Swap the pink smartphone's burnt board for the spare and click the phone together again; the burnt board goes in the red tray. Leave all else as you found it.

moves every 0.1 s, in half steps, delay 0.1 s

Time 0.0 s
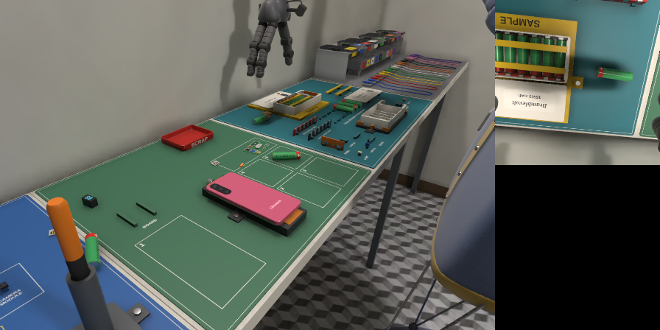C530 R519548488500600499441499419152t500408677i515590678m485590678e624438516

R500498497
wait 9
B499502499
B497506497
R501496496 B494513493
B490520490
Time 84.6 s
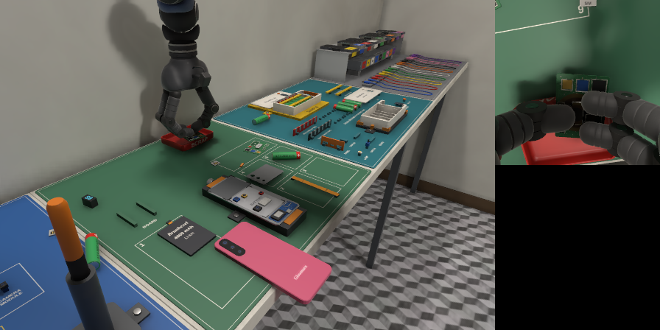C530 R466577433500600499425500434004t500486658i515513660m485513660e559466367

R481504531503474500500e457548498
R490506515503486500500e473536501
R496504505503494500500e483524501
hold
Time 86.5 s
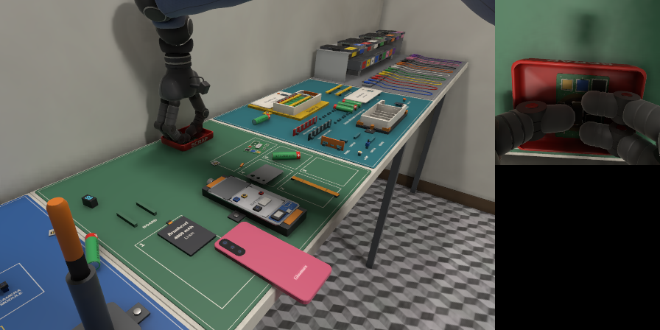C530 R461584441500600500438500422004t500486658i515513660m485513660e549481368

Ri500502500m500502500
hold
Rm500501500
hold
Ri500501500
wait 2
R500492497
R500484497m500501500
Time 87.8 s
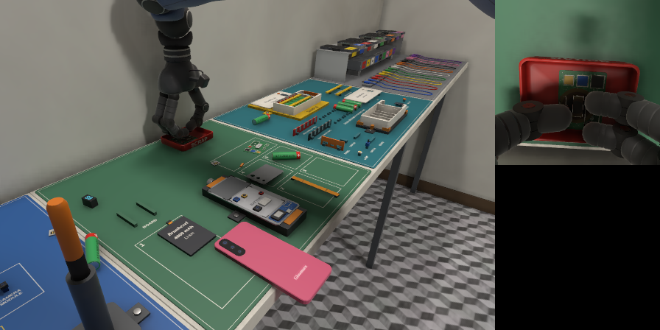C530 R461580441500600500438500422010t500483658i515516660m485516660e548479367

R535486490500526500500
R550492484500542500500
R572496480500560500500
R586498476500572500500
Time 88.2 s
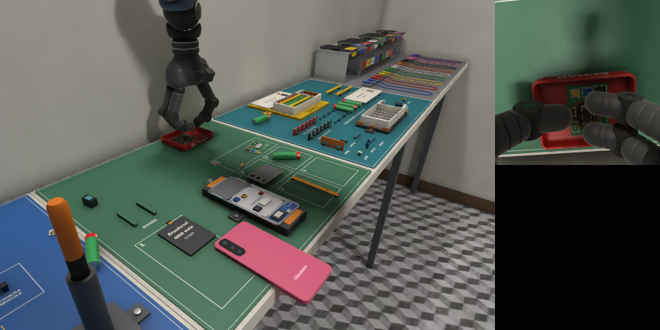C530 R468576439500600500424500435010t500483658i515516660m485516660e558475371

R593498477500576500500e611498549
R592498475498578499500e604504541
R590496474497578500500e599500534
R589498476497574500500e593488521
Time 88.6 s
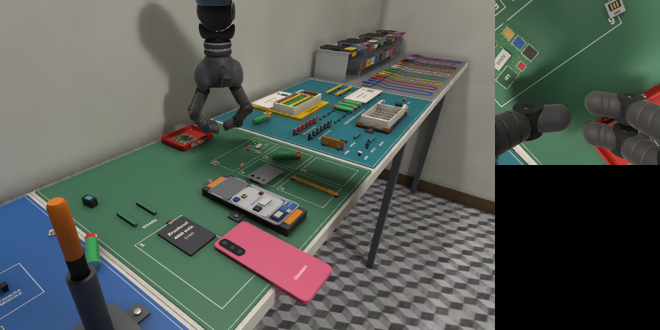C530 R487576435500600501401500484010t500483658i515516660m485516660e583473382

R579502478498566499500e576478506
R566510480498558499500e559486505
R546514486498542499500
R531512492498526499500
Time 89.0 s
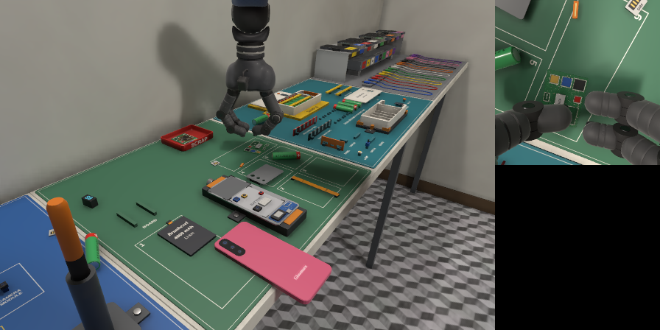C530 R504578430500600501406499533010t500483658i515516660m485516660e602468384

R512506495
hold
R500496497500500500500
hold
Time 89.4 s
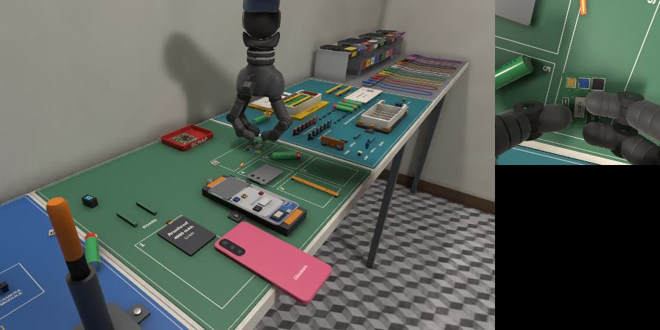C530 R508580429500600500410500544010t500483658i515516660m485516660e606470385

R501498498
R499502502
R500508506
R499518504
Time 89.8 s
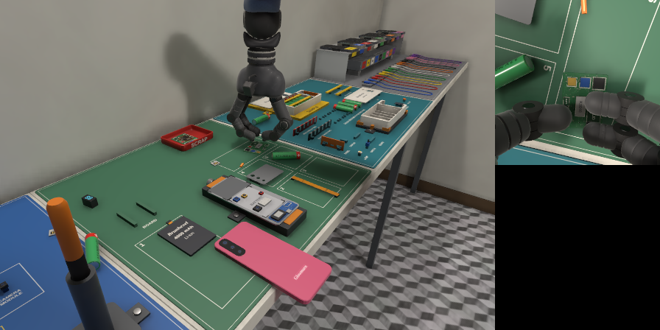C530 R508580430500600500410500544010t500483658i515516660m485516660e606470386

R500524500
R500522497
R500512497
R498504496
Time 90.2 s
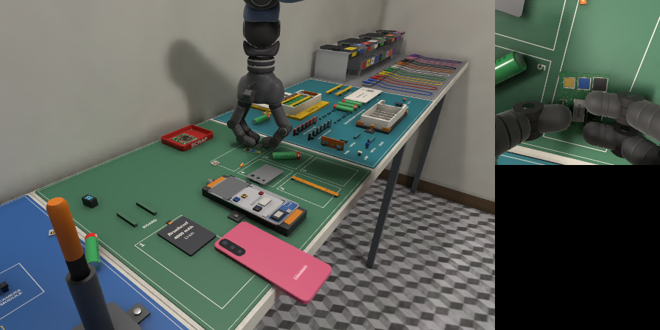C530 R508585431500600500410500544010t500483658i515516660m485516660e606473387

hold
hold
hold
Rt500505500i500496500m500496500
hold
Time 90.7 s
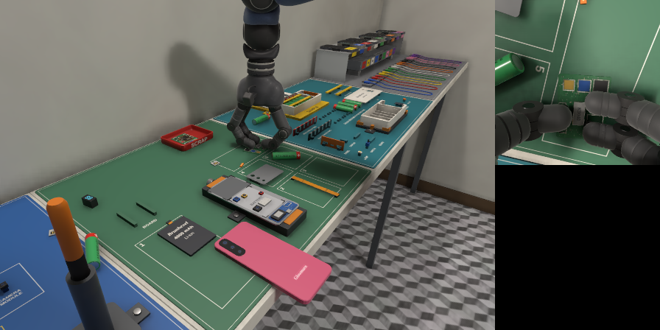C530 R508586430500600500410500544010t500483658i515516660m485516660e606473387

Ri500496500m500495500
Rt500499500i500500501m500501500
Rt500501499i500499499m500499499
Rt500502498i500498498m500498498
hold
Rt500503499i500497499m500497499
hold
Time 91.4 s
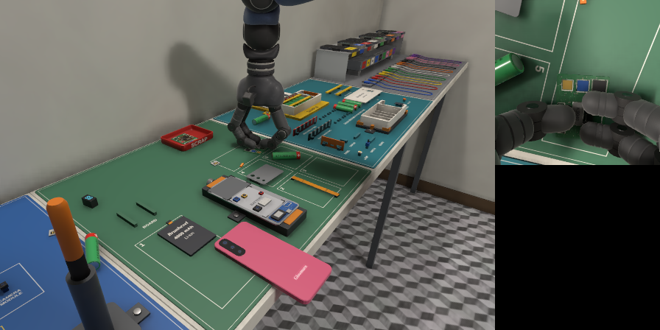C530 R508586430500600500410500544004t500487658i515513660m485513660e606473387

hold
R500496497
R500494497
R498488499
R498482499
R500472497e495488493
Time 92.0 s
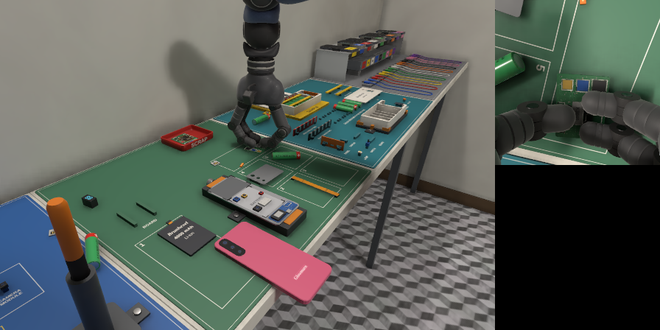C530 R508584431500600500410500544004t500486659i515513660m485513660e606473387

R500464494e495482490
R496464483501502498500
R490470468500504500500
R484480447500506500500e499486492
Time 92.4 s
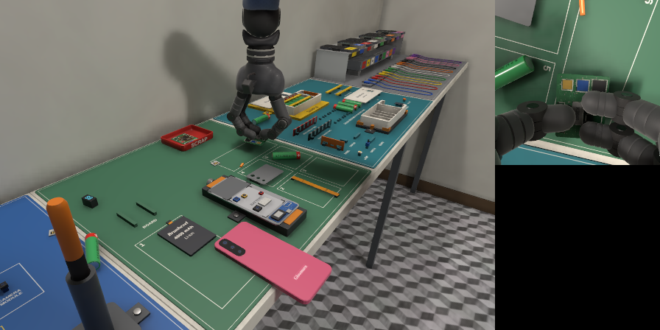C530 R507578428500600500411500545004t500486659i515513660m485513660e606469385

R481490429500508500500e491472482
R477496413500510500500e487474484
R474496404500512500500e491488492
R473498401500512500500e488500498
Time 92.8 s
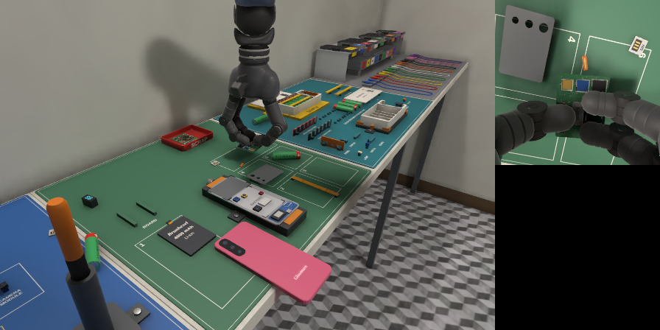C530 R503576413500600501414500551004t500486659i515513660m485513660e605463382

R472498400500512500500e484504500
R472498400498510499500e483502499
R472498403497510500500e480502499
R476498414497510500500
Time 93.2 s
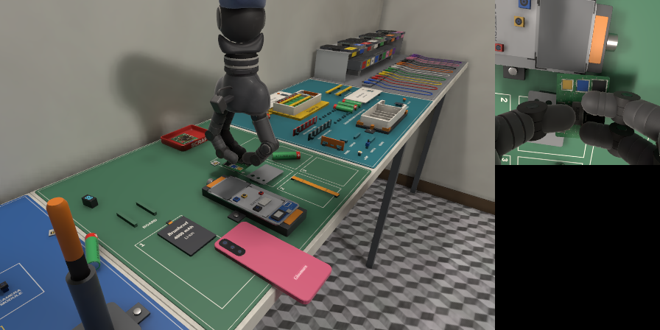C530 R497576392500600501418500558004t500486659i515513660m485513660e603462381

R481498429500508500500
R487502450500506500500
R490502468
R496502486
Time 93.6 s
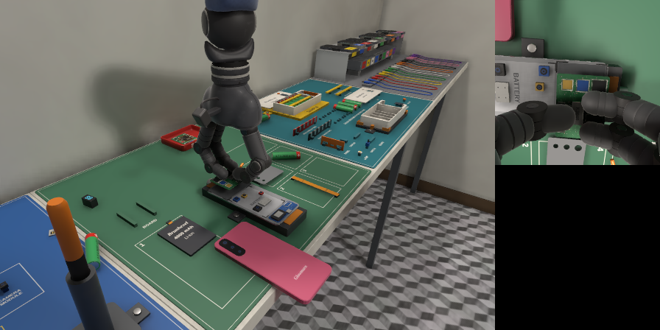C530 R493577379500600501422500562004t500486659i515513660m485513660e599462380

hold
R500498497
hold
hold
R498504499500502500500
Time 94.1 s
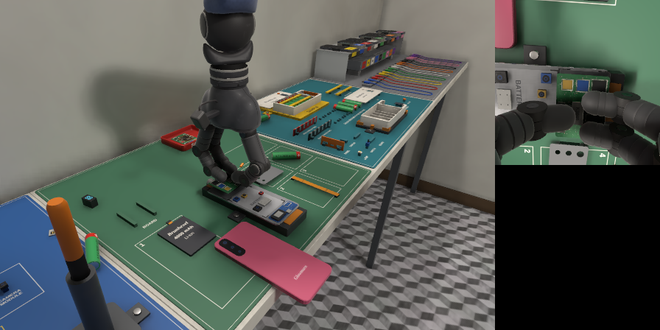C530 R493577378500600500422500562004t500486659i515513660m485513660e598463380

R497510497
R497514497
R498512499
R500508497
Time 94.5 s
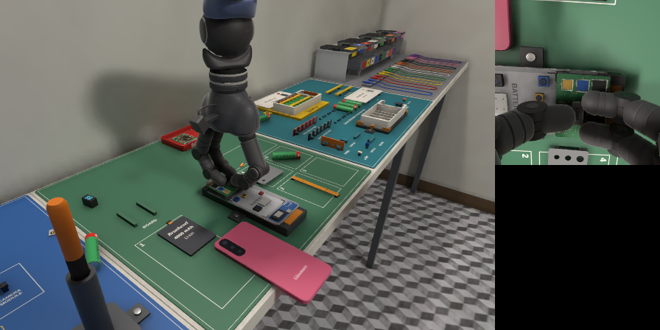C530 R493579378500600500422500563004t500486659i515513660m485513660e598464381

hold
hold
hold
Rt500502499i500499500m500498500
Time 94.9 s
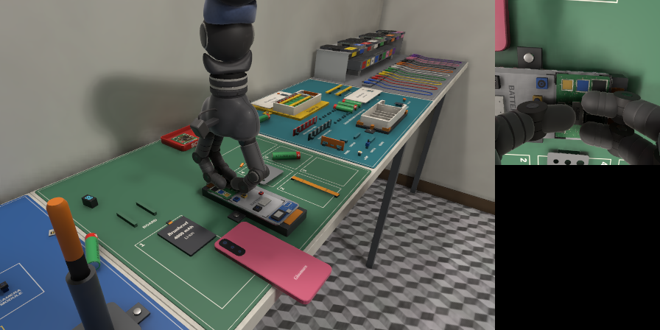C530 R493581378500600500422500563004t500487659i515513660m485513660e598465381

Rt500501500i500499500m500499500
Rt500498500i500502500m500502500
Rt500497500i500503500m500503500
Rt500497500
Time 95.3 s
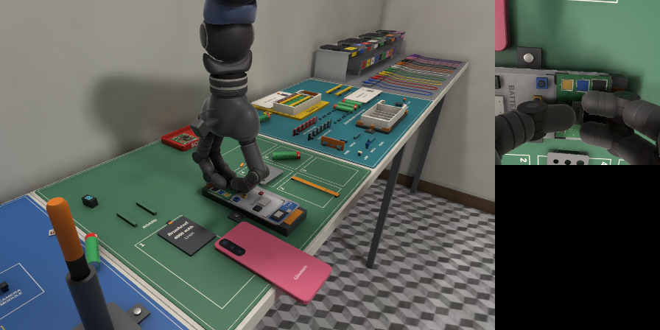C530 R493581378500600500422500563004t500486659i515513660m485513660e598465381

Rm500501500
hold
hold
R498492499
R500486497t500501500i500499500
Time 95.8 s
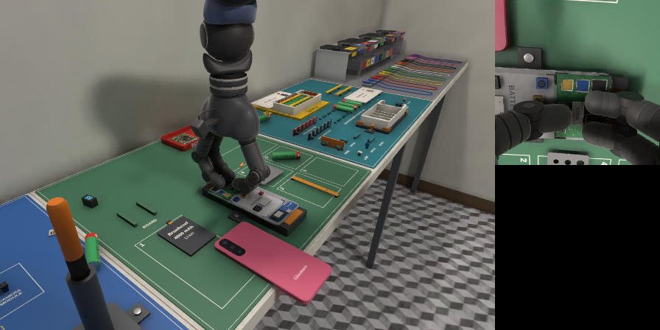C530 R493581378500600500422500563009t500484659i515516660m485515660e598465381

R500480497500496500500t500503499i500498499m500498499e502488494
R503480497500490500500t500501500i500499500m500499500e504486493
R507484495500476500500t500502499i500498499m500498499e508488494
R514492493500462500500t500499500i500499500m500499500e511490496
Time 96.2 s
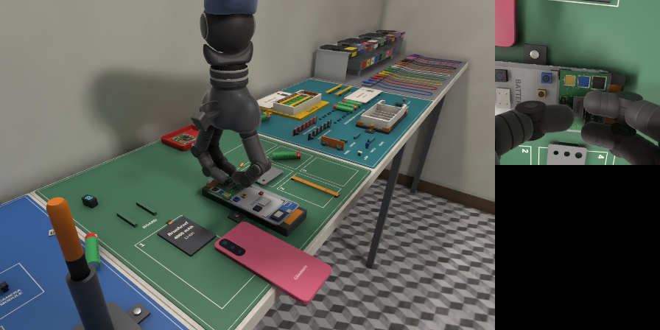C530 R493577378500600500419500559007t500485658i515515660m485514660e598462380

R518498491500446500500e512488495
R521498491500434500500e515484492
R522498490498428499500e518482491
R525496489498424499500e518482491
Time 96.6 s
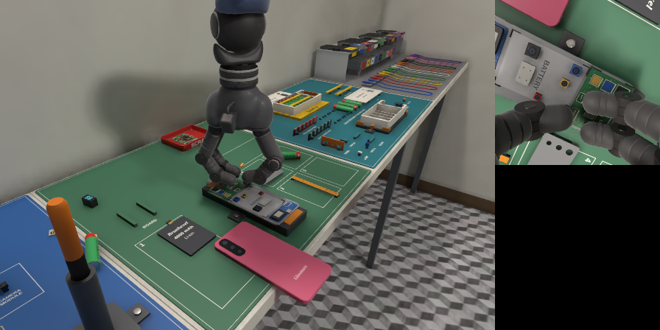C530 R497577377500600500402500520006t500485658i515514660m485514660e602459378

R525498489500424500500t500501500e518482491
R523498491500426500500e518482491
R521498491500434500500e515484492
R516496493500446500500
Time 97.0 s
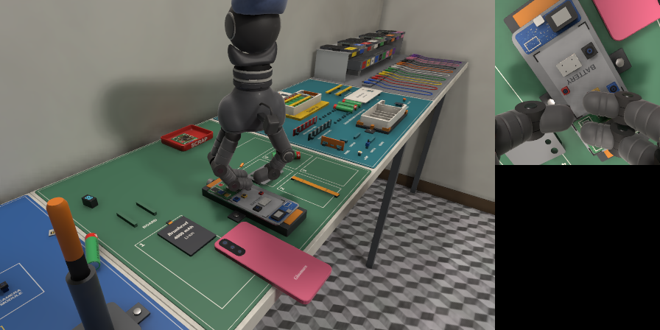C530 R502577375500600500406500466006t500485658i515514660m485514660e606454376

R512500495500464500500
R507502495498478499500
R501502496
R498498496501496498500
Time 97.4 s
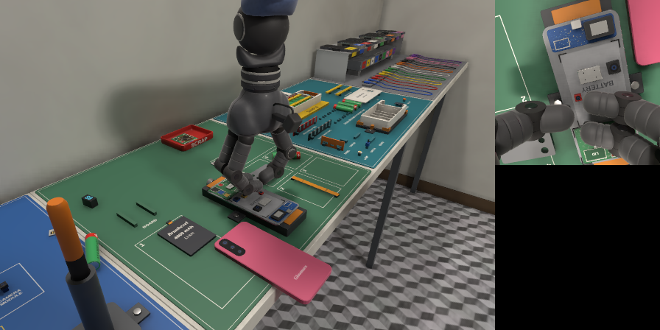C530 R505577375500600500417500444006t500485658i515514660m485514660e608452375

hold
R500496497500500500500
R500498497
R501504498
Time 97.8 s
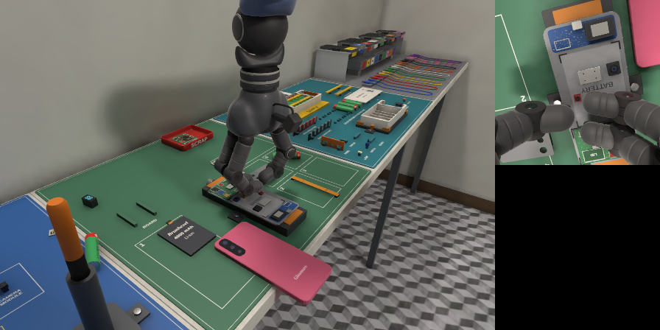C530 R505577374500600500418500443006t500485658i515514660m485514660e608452375

R501512496
R500514497
R500512497
R500506497
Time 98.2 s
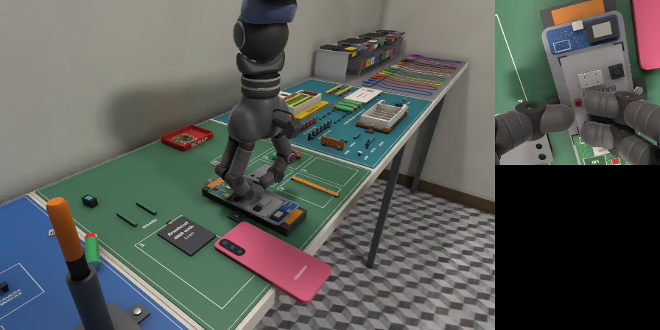C530 R505580374500600500417500443006t500485658i515514660m485514660e607453376

hold
hold
Rt500504500i500496500m500496500
R498498499i500495500m500495500
Rt500504500i500495500m500495500
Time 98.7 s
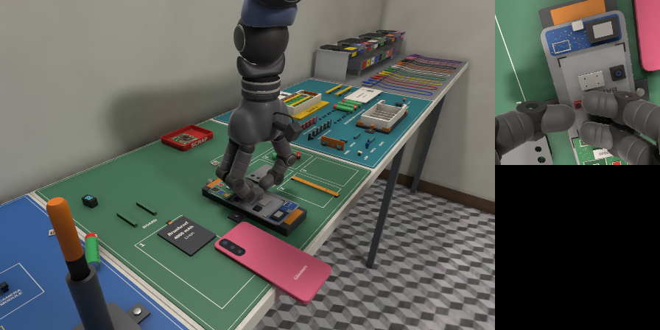C530 R505581374500600500417500443002t500487658i515512660m485512660e607454376

Rt500501500i500499500m500496500
Rt500501499i500499499m500500499
Ri500498498
Rt500502498i500496498m500500499
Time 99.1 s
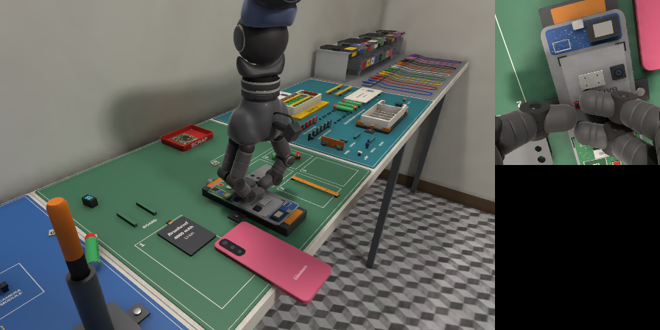C530 R505581374500600500417500444000t500489658i515511661m485508659e607454376

Rm500499500
hold
Rt500502499
hold
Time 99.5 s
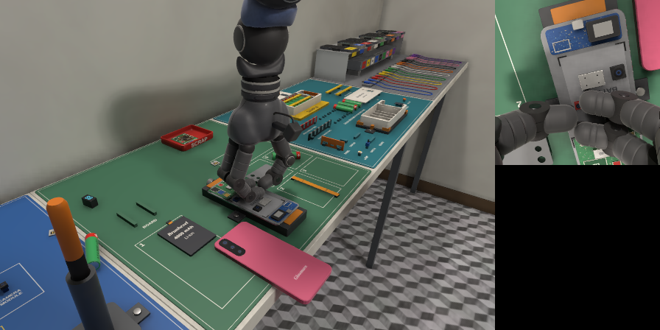C530 R505581374500600500417500443000t500489658i515511661m485508659e607454376

hold
R500494497
R498490499
R496486499
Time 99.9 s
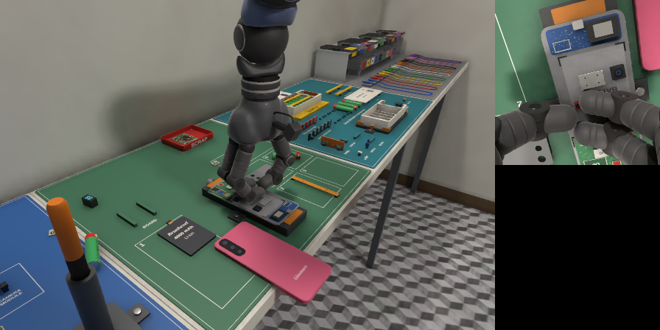C530 R505580374500600500417500444000t500489658i515511661m485508659e607454376

R489484501
R474488506e478496495
R458492512500498500500e461500493
R443496518e447506495
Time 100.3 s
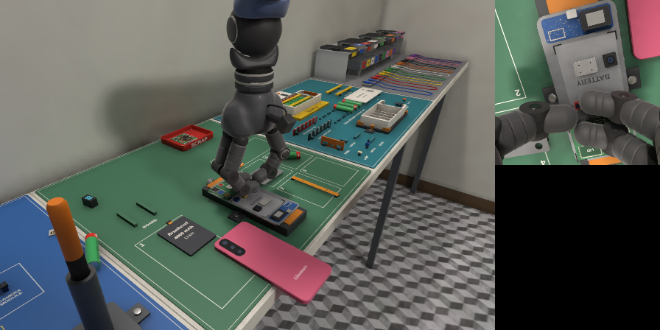C530 R501578376500600500418500443000t500489658i515511661m485508659e605452375

R435500521500498500500
R441500521502498501500
R456500515502498501500
R474504506
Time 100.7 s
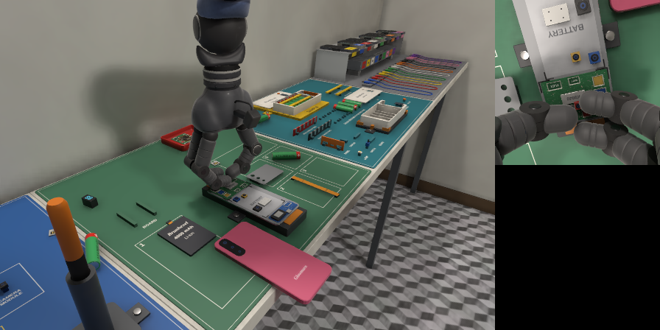C530 R489578381500600499419500442000t500489658i515511661m485508659e594454374

R487506502
R496504499
hold
hold
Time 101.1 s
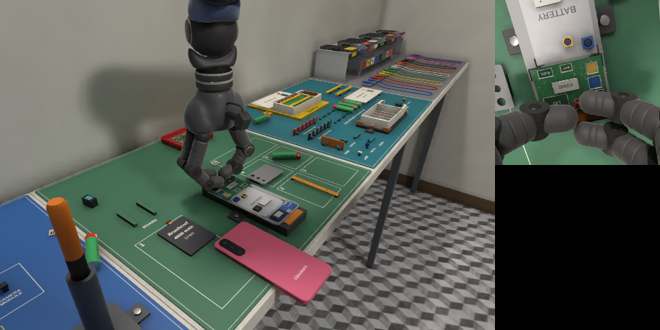C530 R487580381500600500419500442000t500489658i515511661m485508659e591455374

hold
R498500499
R498502499
R500502497
R500502497
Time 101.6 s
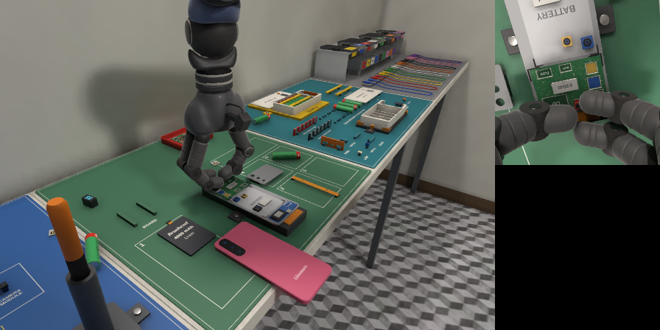C530 R487580382500600500419500442000t500489658i515511661m485508659e590456374

hold
hold
hold
R500498497501498498500t500501500i500497498
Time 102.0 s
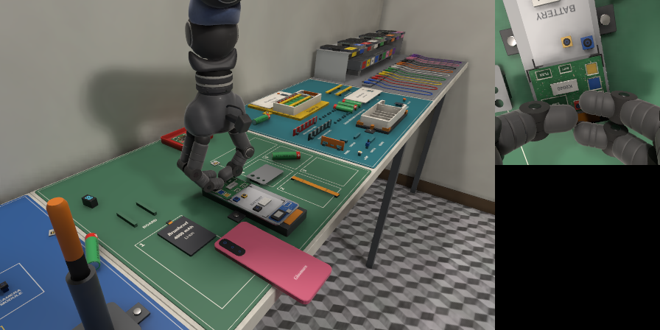C530 R487581381500600500419500442000t500489658i515511661m485508659e590456374

Ri500499499
R497498497500500500500t500499500i500501500m500501500
Rt500498499i500503500m500503500
Rt500497499i500503500
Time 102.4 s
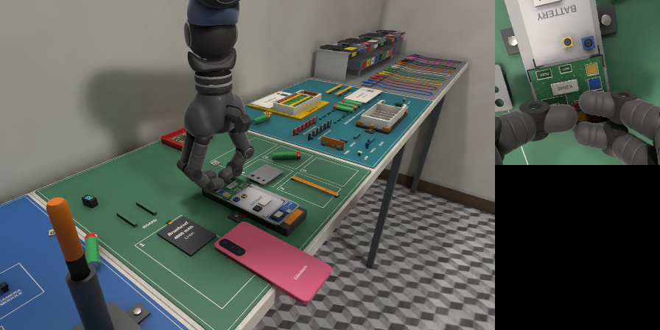C530 R487581381500600500419500441000t500488659i515511660m485508659e590456374

Rt500498500
Rm500503500
hold
R500498497m500502501
